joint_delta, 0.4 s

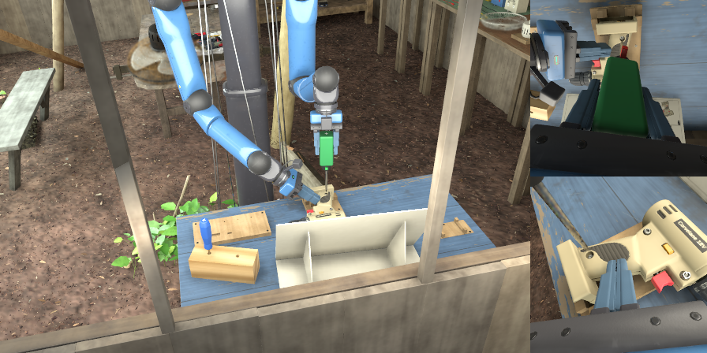R joints -41 7 67 49 -39 114, 400 207 882, 16 77 -61, 98 -21 -1, 0. L joints 8 -11 134 3 -110 -13, 379 247 1054, 22 -2 -98, 11 99 0, 46. Torso joints 833. Base. Camera 1677 47 1854, -83 0 -56, 5 100 -7

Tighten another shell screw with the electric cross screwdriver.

R497507485505506494505 L503532488506475496490 B500500500
